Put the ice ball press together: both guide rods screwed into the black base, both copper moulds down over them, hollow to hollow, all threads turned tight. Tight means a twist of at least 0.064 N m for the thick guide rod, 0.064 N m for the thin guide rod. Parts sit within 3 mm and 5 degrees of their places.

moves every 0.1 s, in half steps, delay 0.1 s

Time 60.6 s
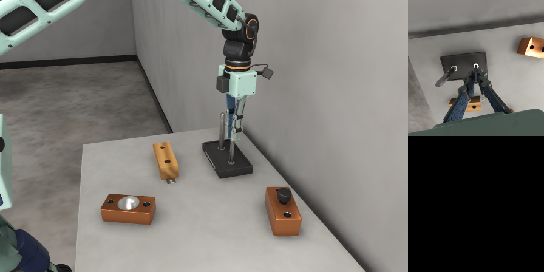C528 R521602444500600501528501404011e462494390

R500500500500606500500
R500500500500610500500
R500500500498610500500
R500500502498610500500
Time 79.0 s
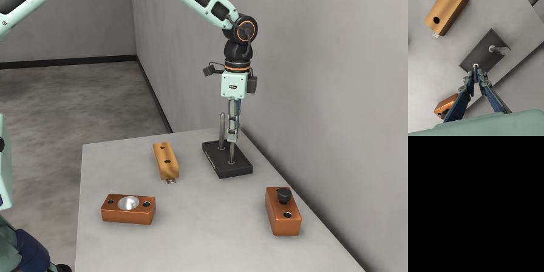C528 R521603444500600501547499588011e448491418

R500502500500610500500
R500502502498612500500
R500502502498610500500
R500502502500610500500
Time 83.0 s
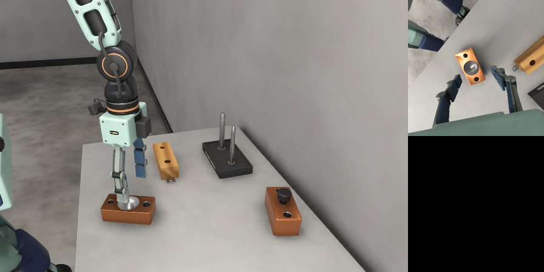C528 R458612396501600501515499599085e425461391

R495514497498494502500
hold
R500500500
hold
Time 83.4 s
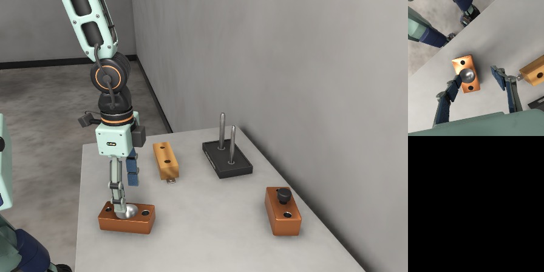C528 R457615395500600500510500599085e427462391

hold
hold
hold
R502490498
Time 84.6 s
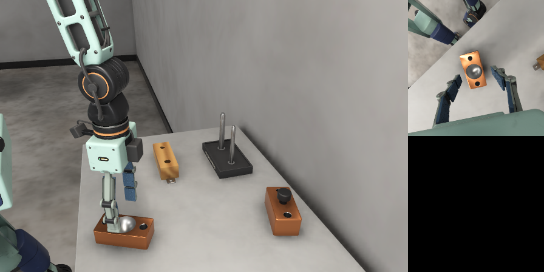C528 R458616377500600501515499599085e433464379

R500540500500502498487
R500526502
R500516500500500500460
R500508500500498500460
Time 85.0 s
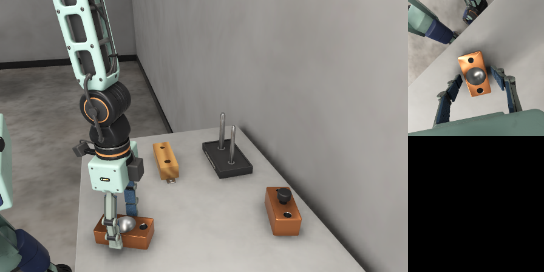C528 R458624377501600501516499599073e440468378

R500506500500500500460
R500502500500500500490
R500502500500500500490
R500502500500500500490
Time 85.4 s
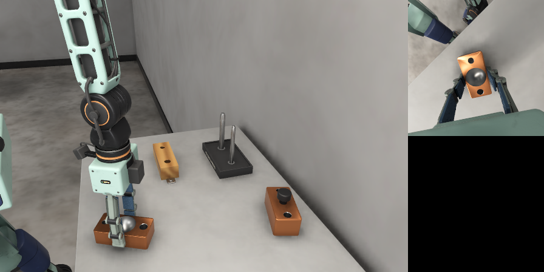C528 R458624377501600501515499599058e440468378

hold
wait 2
R500492500
R502480502
R508458509500494500500
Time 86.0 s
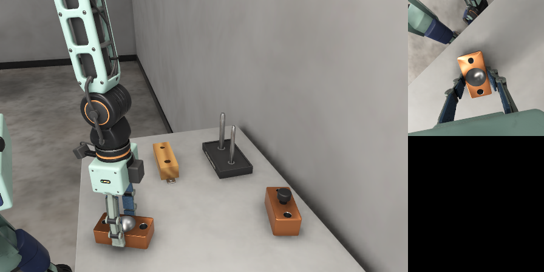C528 R458623377501600501515499599058e438467378

R514442519500486500500
R531432540500470498500
R545436558498454498500
R555444568498444500500
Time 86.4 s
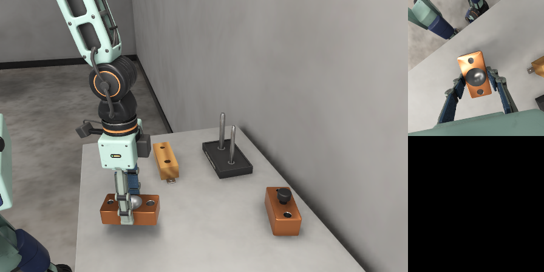C528 R464610385501600500493500600058e426460384

R556450572500442500500
R558452574502442500500
R559454576502442500500
R559458576502440500500
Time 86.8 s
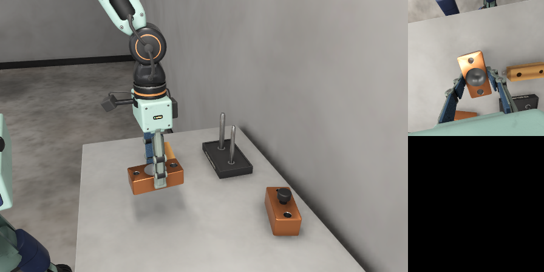C528 R477599401500600500451500587058e425460387

R559462576502440498500
R559460577502440498500
R559462577502442498500
R561466577502442498500
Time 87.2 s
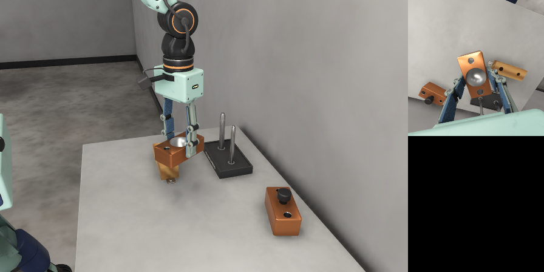C528 R490592418500600500418500557058e430463390

R561466577502442500500
R559468577500442500500
R562470579502442498500
R562474581502442498500
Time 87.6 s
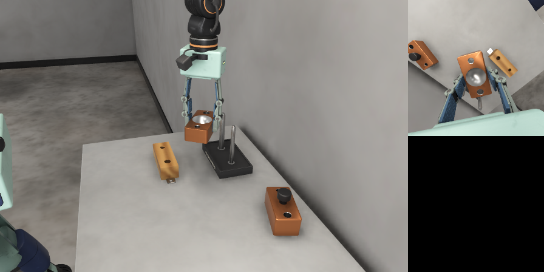C528 R503585435500600500401500516058e439470395

R561476577502444498500
R558484574502450498500
R550494565502458500500
R537506547502472500500
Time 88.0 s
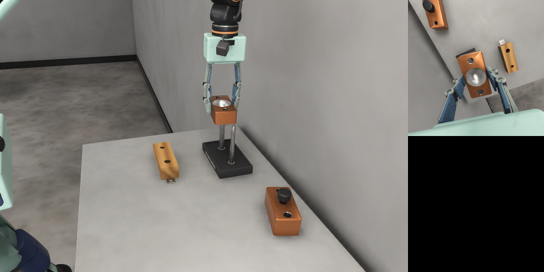C528 R515582451499600500402499478058e449482402

R522514528502486498500
R510512510
R502508502
hold
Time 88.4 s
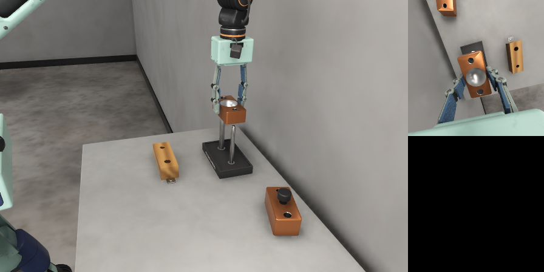C528 R518586454500600500404500472058e452486404

hold
hold
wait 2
R498502500
R498510500
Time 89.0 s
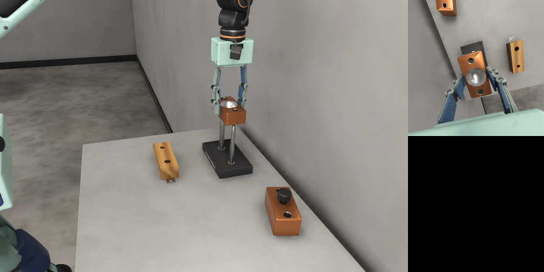C528 R518586454500600500404501472058e452486404

R500514500
R500516500
R500518500
R498520500
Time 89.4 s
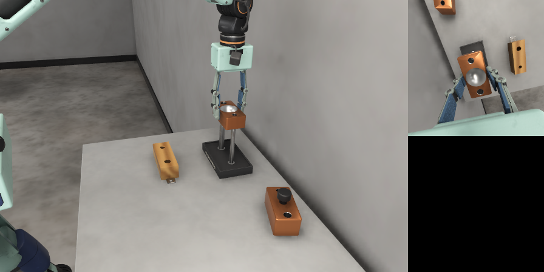C528 R518591454500600500404500472058e453488404

R500528500
R500538500
R500550500
R500556500
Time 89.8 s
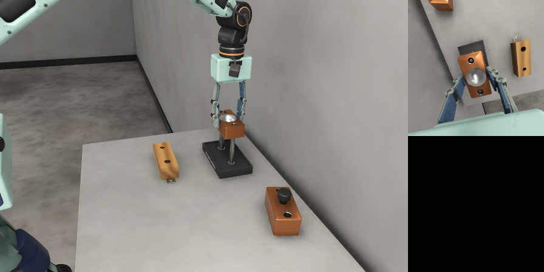C528 R518600454500600500404500472058e455491406

R500558500
R500558500
R500550500
R500542500
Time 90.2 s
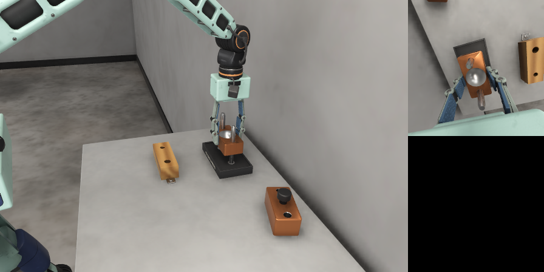C528 R518613454500600500404500472058e459498407

R500530500
R500520500
R500510500
R500504500
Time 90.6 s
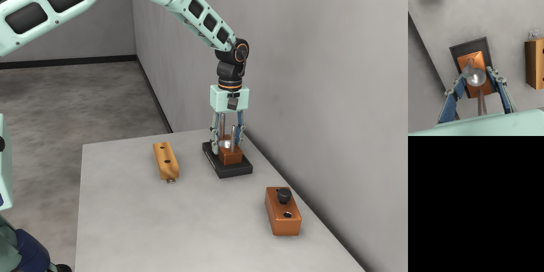C528 R518618455500600500404500472058e460501408

R500500500
hold
hold
R500504500500500500516
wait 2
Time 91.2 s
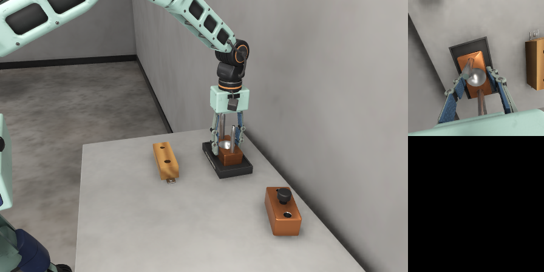C528 R518619455500600500404500472063e460501408

hold
hold
hold
R500494498
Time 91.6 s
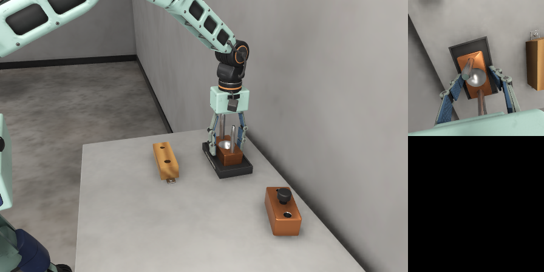C528 R518619455500600500404500472074e460501408

R500482500
R500462500
R500440500
R500422500500500500511
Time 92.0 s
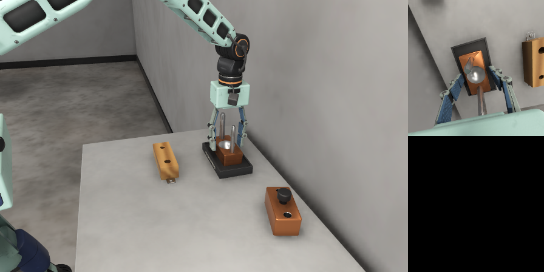C528 R518611454500600500404500472074e458497407

R498408500
R502404491
R511408475500504500500
R522428450500508500500
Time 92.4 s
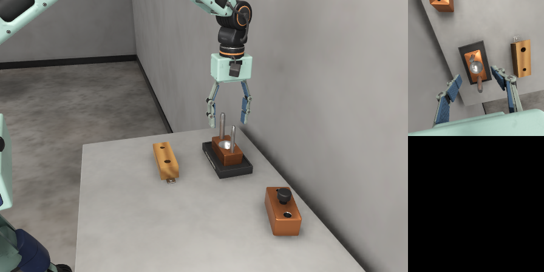C528 R519591452501600501404501473085e453487403

R535456425500510500500
R542486409500512502500
R547502402500512502500
R547514402500512500500
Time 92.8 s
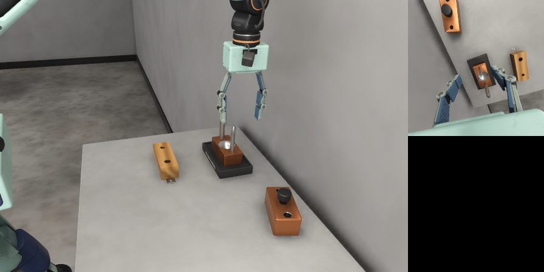C528 R528586434500600501402501481085e455485394

R545520403498512500500
R543526403498512500500
R542532407500512500500
R542536409500512498500
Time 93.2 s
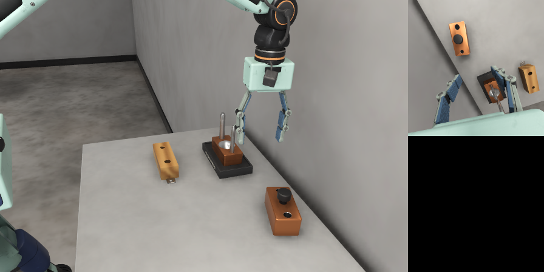C528 R537591413500600501401500490085e460489386

R541542412500512500500
R536546421500512500500
R531550432500510498500
R521544453500506498500
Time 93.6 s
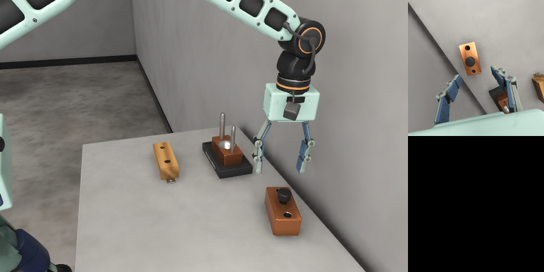C528 R545601396500600501400500498085e466497378

R511534475
R504522491
hold
hold
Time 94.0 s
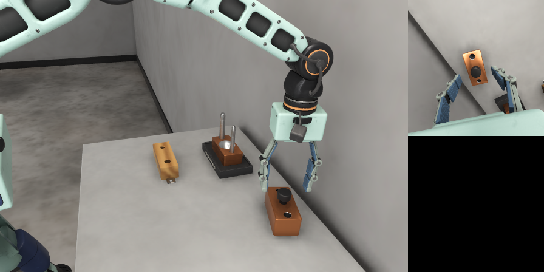C528 R547606392500600501400500499085e467501377

hold
hold
R500512500500502500500
R500526500
R500544502
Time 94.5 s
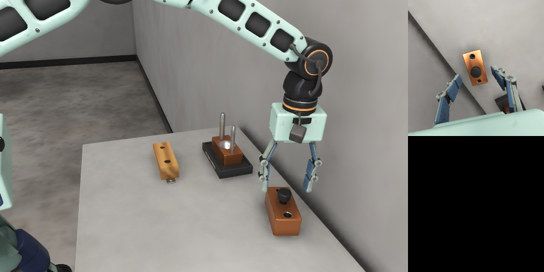C528 R547608392501600501400501500085e468502377

R500556502498500500500
R500558500
R500548500500500500487
R500530500
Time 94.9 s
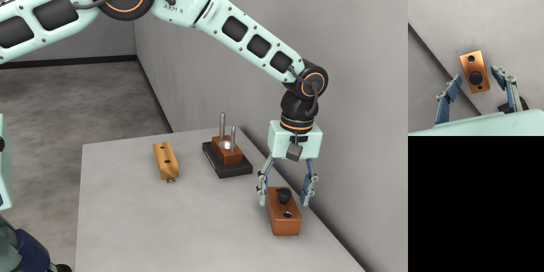C528 R547619393500600500400500500085e471508378

R500518500500500498460
R500510500500500498460
R500506500500500500460
R500502500500500500460
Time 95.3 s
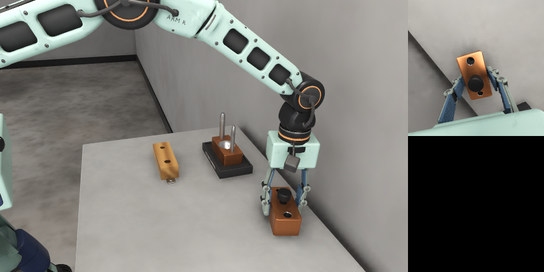C528 R547623393501600500400501500058e471509378

R500502500500500500490
R500502500500500500490
R500502500500500500490
hold
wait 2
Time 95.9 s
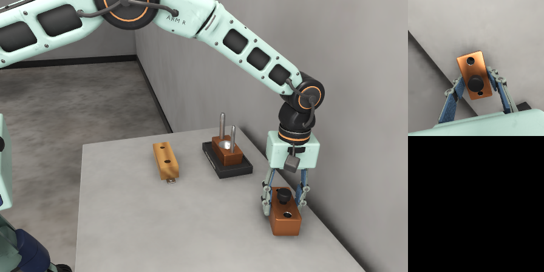C528 R547623393501600500400501500058e471509378

R500492500
R500476500500504500500
R500448502500514500500
R501424506500526500500
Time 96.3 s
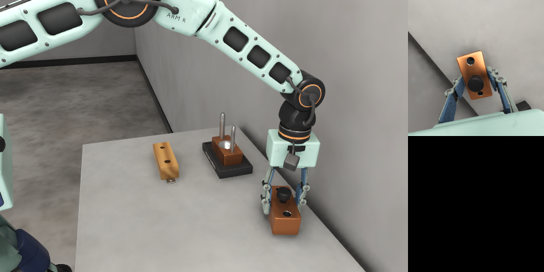C528 R547619393500600500400500505058e470507378

R496414511500544500500
R492422518500556500500
R487432525500562500500
R484438532500564500500
